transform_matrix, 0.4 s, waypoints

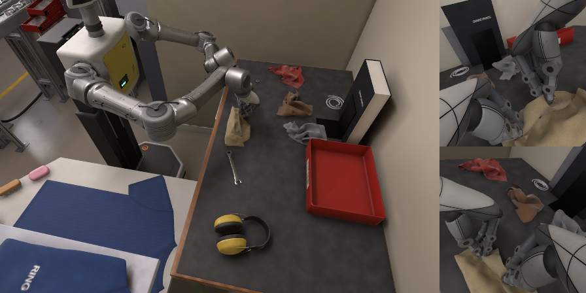R 685 -26 1012, -33 2 -94, 84 45 -28, 0, tips 17 44 135, 25 55 136, 6 52 136, -11 52 132. L 672 46 984, -2 -34 -94, -100 5 0, 0, tips 17 -44 135, 26 -53 135, 7 -52 136, -11 -51 132. Base. Camera 775 -879 1820, -14 61 -78, 98 22 -1
right matrix: -0.422 0.844 -0.331 0.685 0.890 0.454 0.024 -0.026 0.171 -0.285 -0.943 1.012; gripper: 0.000; thumb: 0.017 0.044 0.135; index: 0.025 0.055 0.136; middle: 0.006 0.052 0.136; ring: -0.011 0.052 0.132
left matrix: -0.044 -0.999 -0.018 0.672 -0.938 0.047 -0.343 0.046 0.343 0.002 -0.939 0.984; gripper: 0.000; thumb: 0.017 -0.044 0.135; index: 0.026 -0.053 0.135; middle: 0.007 -0.052 0.136; ring: -0.011 -0.051 0.132
base: 0.000 0.000 0.000

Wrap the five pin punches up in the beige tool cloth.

right matrix: -0.421 0.844 -0.331 0.685 0.890 0.454 0.025 -0.026 0.171 -0.285 -0.943 1.012; thumb: 0.019 0.063 0.127; index: 0.022 0.042 0.131; middle: 0.006 0.045 0.133
left matrix: -0.044 -0.999 -0.018 0.671 -0.938 0.047 -0.343 0.046 0.343 0.002 -0.939 0.984; thumb: 0.020 -0.067 0.126; index: 0.022 -0.040 0.129; middle: 0.006 -0.046 0.132; ring: -0.011 -0.052 0.132
